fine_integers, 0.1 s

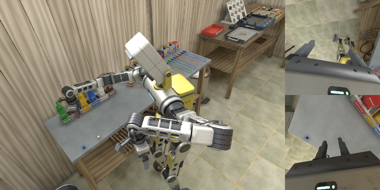R 557 -287 161, -1 -1 -100, -28 -96 1, 36. L 302 317 361, 0 0 -100, 0 -100 0, 110. Base. Camera 404 767 1095, -23 -72 -65, -92 37 -9
55711,-28723,16073,31043,-4364,-97,3580,30218,31712,36063,-31410,2,4,11000,0,0,0

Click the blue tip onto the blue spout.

56597,-23915,13652,31334,-2065,7,3580,30224,31713,36021,-31415,3,4,11000,-17,0,-1
